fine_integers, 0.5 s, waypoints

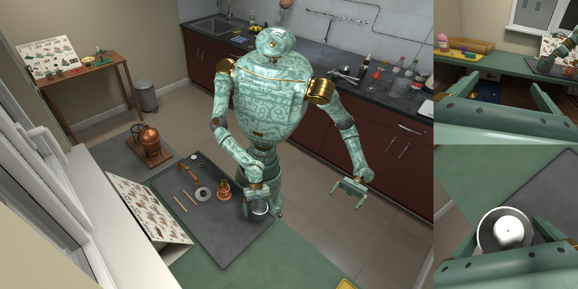R 523 160 69, 38 33 -87, 66 -75 0, 110. L 290 498 86, 95 -31 -7, -31 -95 -5, 110. Base. Camera 1117 286 1058, -63 -36 -69, -48 88 -2
52337,15996,6912,-26910,-10083,-7234,10992,28950,49772,8552,21404,-3941,20066,11000,0,0,0

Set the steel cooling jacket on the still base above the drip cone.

52311,16038,8096,-26914,-10076,-7237,7809,28954,49759,8559,21402,-3941,20070,11000,7,-3,1
